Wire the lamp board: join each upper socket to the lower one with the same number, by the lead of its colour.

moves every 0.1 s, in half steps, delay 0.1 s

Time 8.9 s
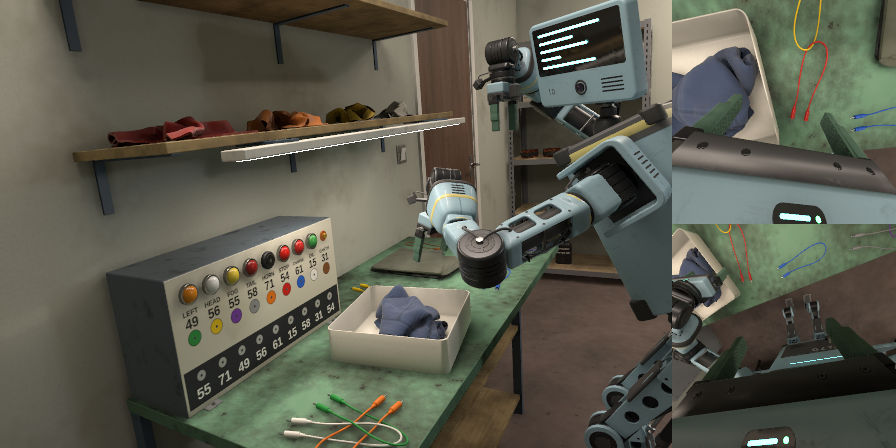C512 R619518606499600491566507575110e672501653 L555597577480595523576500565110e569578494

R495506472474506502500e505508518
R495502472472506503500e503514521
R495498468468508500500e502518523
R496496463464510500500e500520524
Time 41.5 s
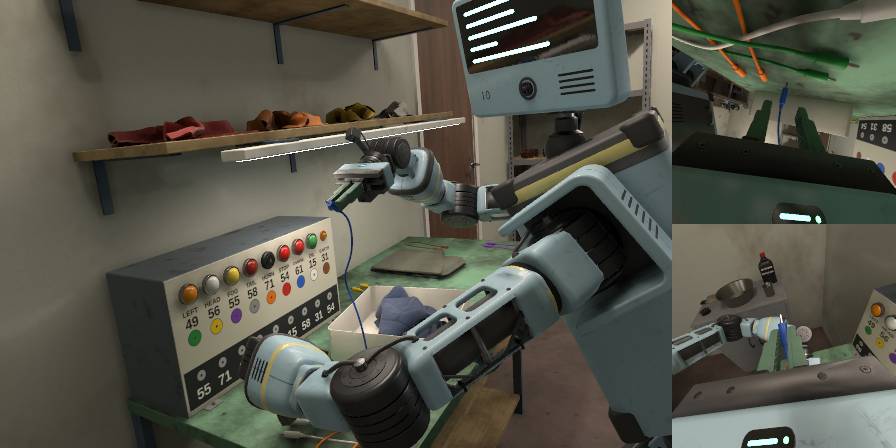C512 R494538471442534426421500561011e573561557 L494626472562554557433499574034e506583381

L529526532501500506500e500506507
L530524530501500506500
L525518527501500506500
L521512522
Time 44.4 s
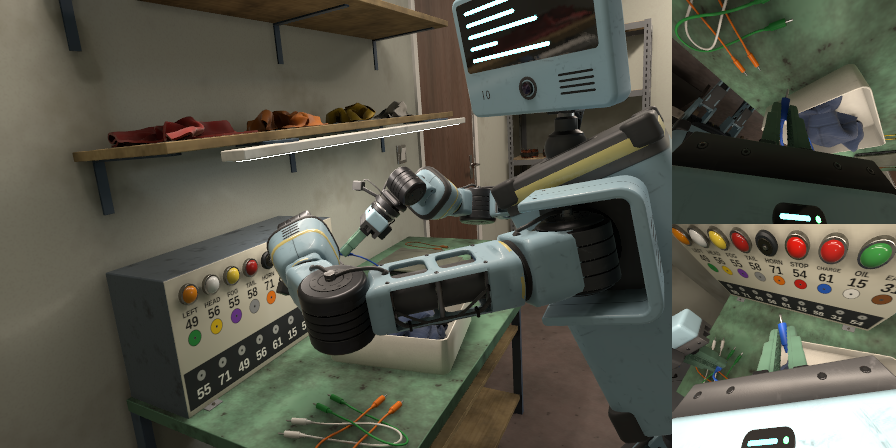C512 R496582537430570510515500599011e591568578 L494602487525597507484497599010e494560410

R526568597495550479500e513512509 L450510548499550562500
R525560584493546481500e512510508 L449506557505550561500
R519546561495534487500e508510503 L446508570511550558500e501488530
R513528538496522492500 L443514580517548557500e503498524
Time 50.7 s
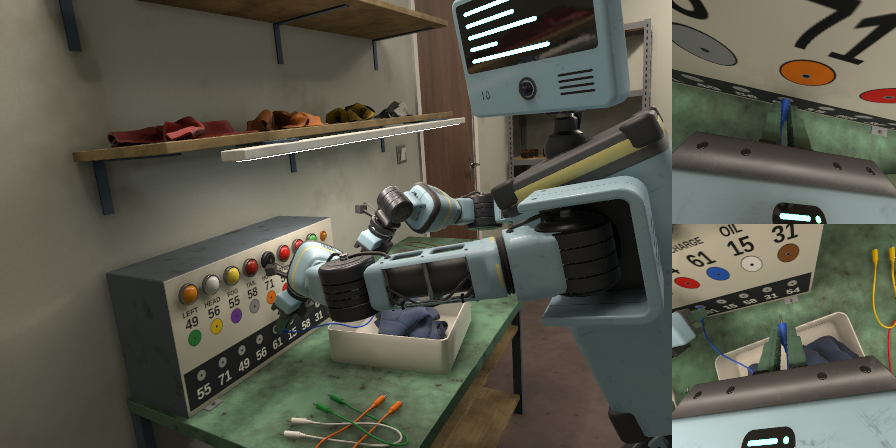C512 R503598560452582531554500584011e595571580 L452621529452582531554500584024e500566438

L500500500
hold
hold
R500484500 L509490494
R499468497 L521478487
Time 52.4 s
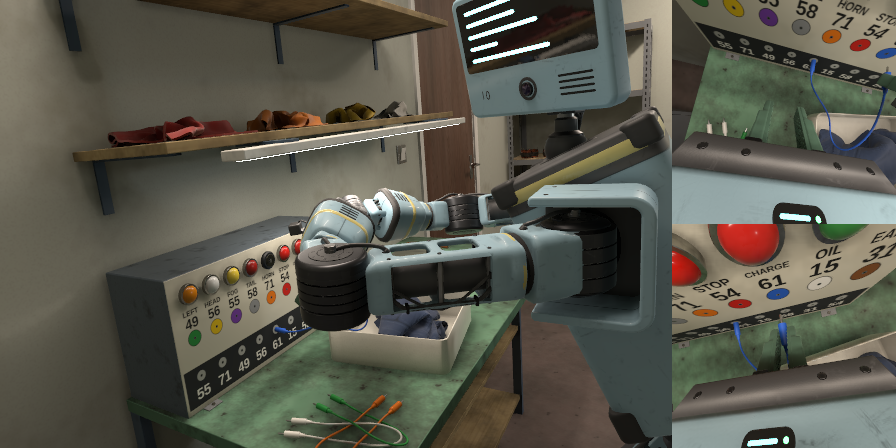C512 R477599549452582531555500583011e574567557 L473591495452582532555500584030e495552401

hold
L500500500
hold
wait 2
R499502502
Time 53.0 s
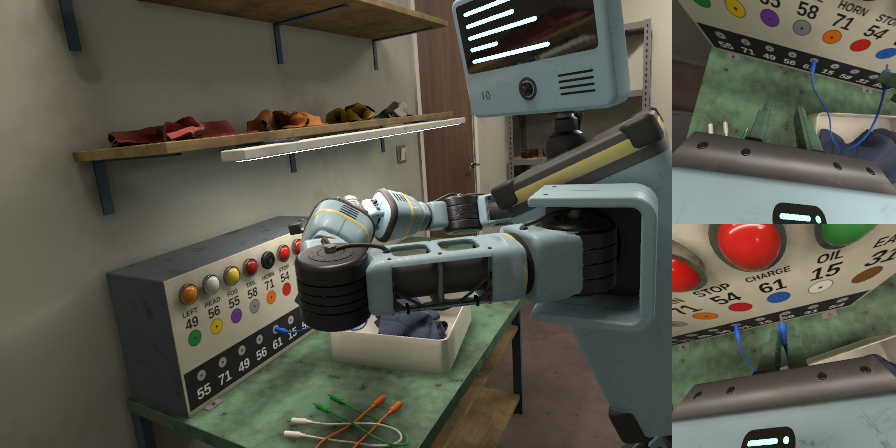C512 R476599550452582531555500583011e574567557 L473591495452582532555500584030e495552401

R498506503502500501500
R497508505
R496508507501500503500
R493504507
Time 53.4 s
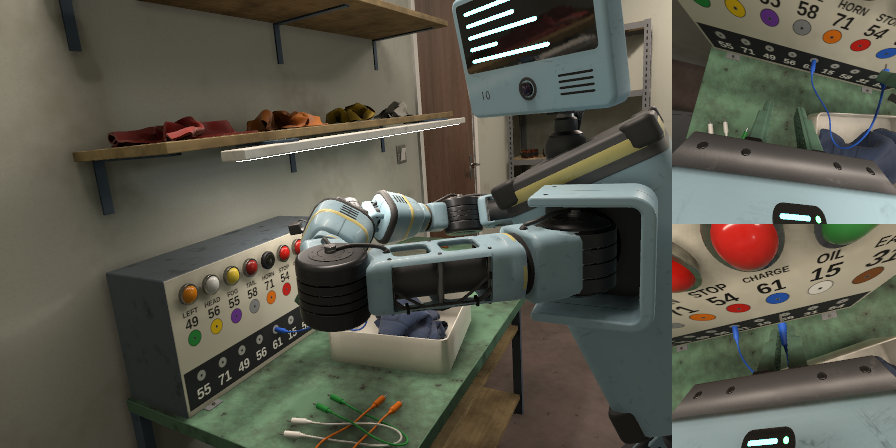C512 R475601551451581532555500583011e574568557 L473591495452582532555500584030e495552401

R491502506
R491500506
R491500506
R491500506
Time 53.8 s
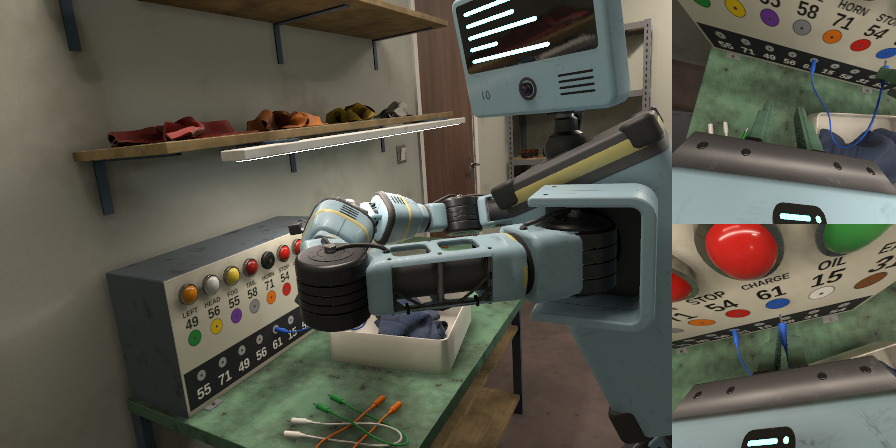C512 R474601552451581532555500583011e574567556 L473591495452582532555500584030e495552401

R491500506
R491500506
R489500505
R489500505
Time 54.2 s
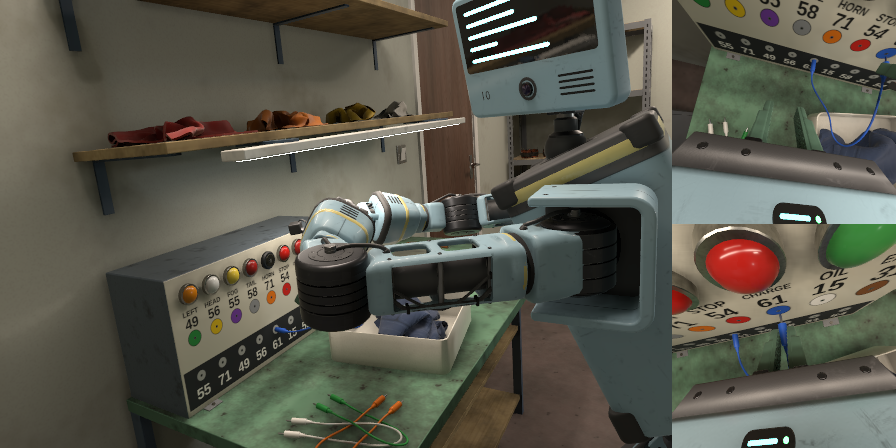C512 R472601553451581532555500583011e572566554 L473591495452582532555500584030e495552401

R491500506
R490500508
R490500508
R490502508
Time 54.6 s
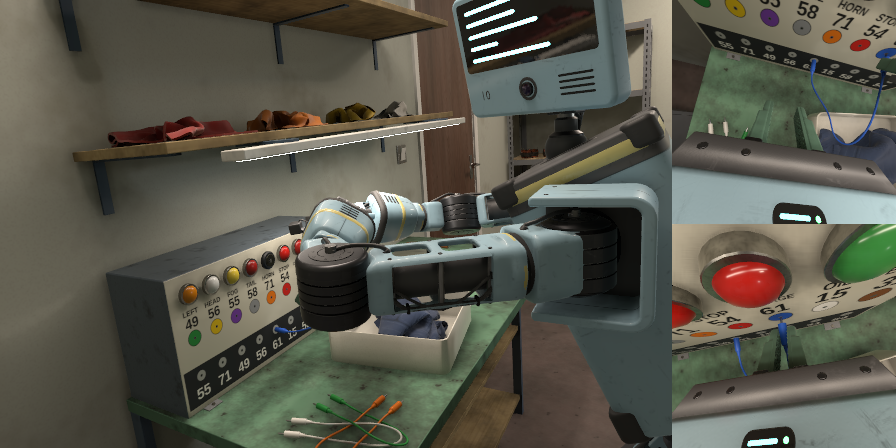C512 R470601554451581532555500583011e571565552 L473590495452582532555500584030e495552401

R490502508
R489502509
R486502510
R485502512
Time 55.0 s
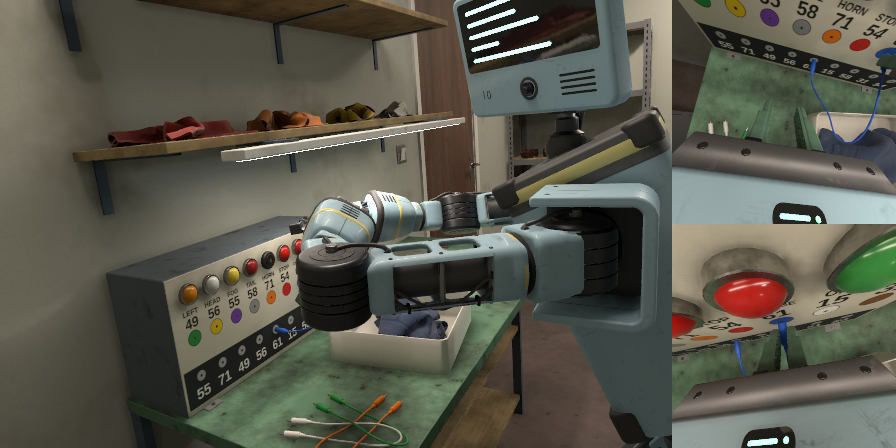C512 R469601555452582532555501583011e571565551 L474590495452582532555500584030e495552401

R484502513502500501500
R482502512
R480504515
R494504501500500500500
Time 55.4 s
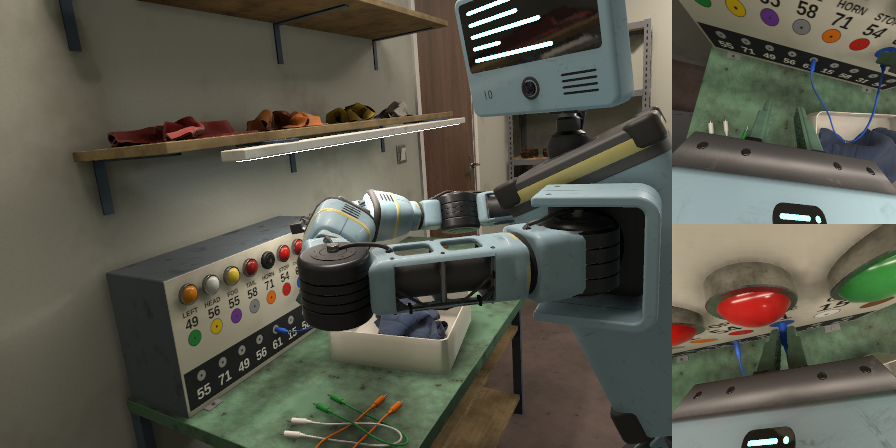C512 R468601556453583531555500583011e569563548 L474590494452581532555500584030e495552401

R495504504502500504500
hold
R495502504501500503500
hold
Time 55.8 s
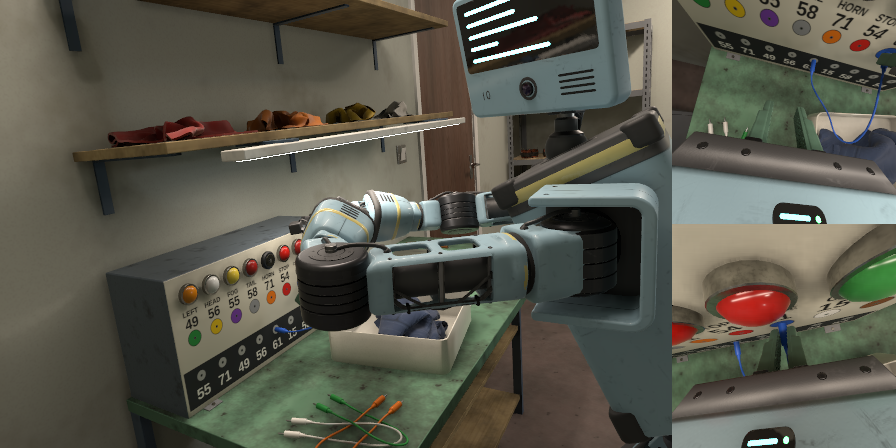C512 R468601556452582532555500583011e570564549 L474590495452582532555500584030e495552401

R493502503
hold
R496502502502500504500
R499502502
R500502500
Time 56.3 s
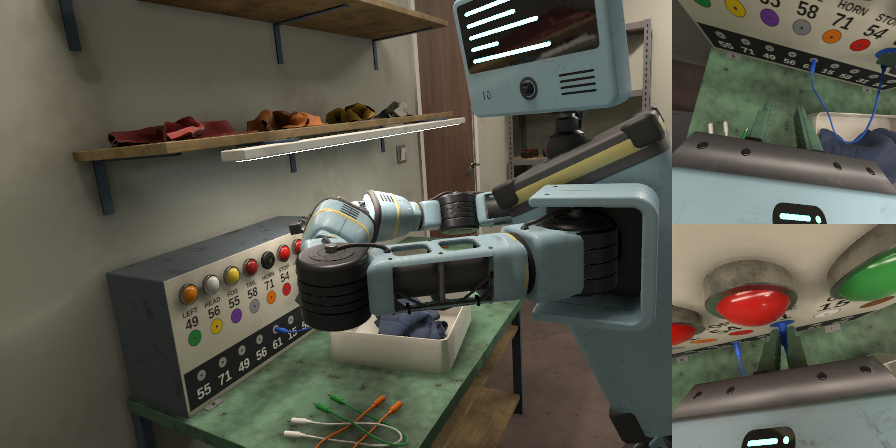C512 R468601555452581532555500583011e570565550 L473591495452582532555500584030e495552401

hold
hold
R500500500500500500516
hold
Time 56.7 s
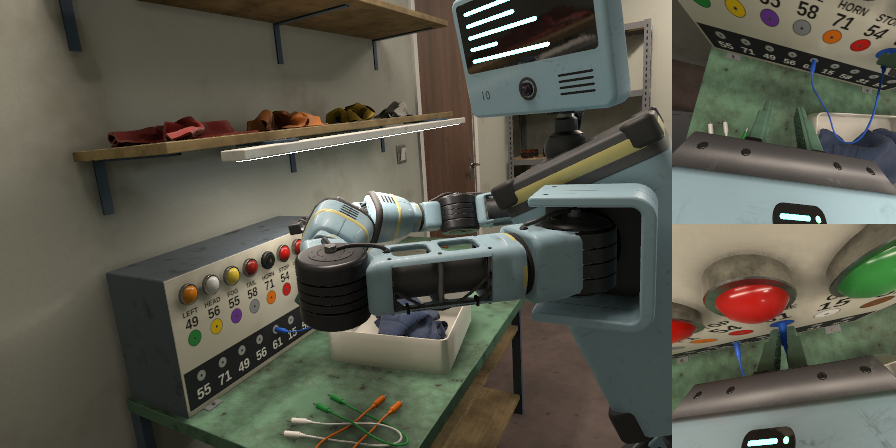C512 R468601555451581532555500583011e570565550 L473591495452582532555500584030e495552401

hold
R500500500
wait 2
R504496498 L507506497500508500500
R508492496 L514512493500520500500
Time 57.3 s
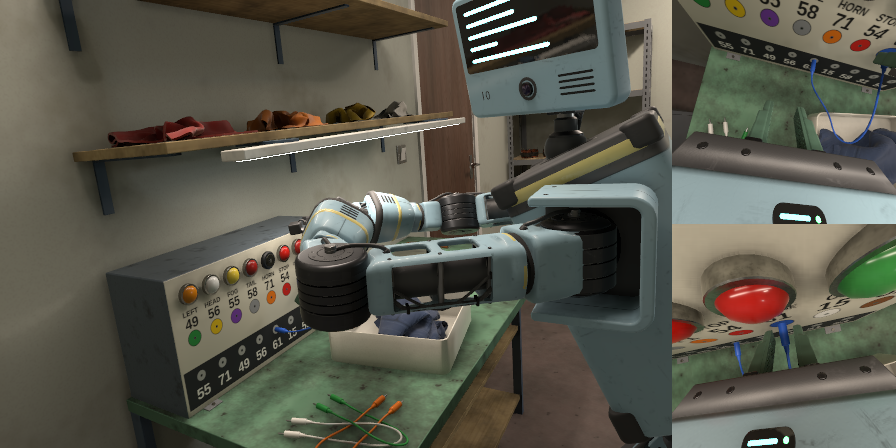C512 R468601556451581532555500583027e570565550 L473591495452582532555500584030e495552401

R517482490 L529524486500540500500
R526474484 L543534479500556500500
R537468481 L556542470500570500500
R546466478 L563544463498578499500
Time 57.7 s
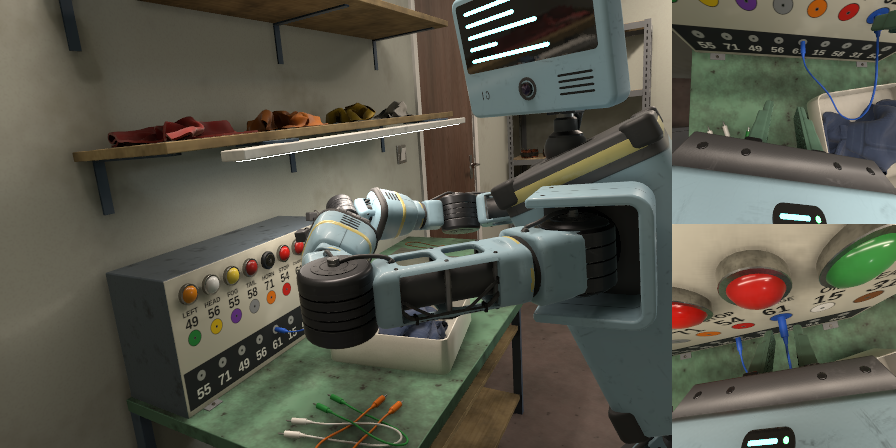C512 R472597553451581532555500583027e573565556 L481596491465582546579500561030e498557387

R553472478 L567546458498580499500e528508423
R558480482 L571548456501580498500e529506433
R562488487e528506541 L571546452501578498500
R566494489 L569546445498576499500
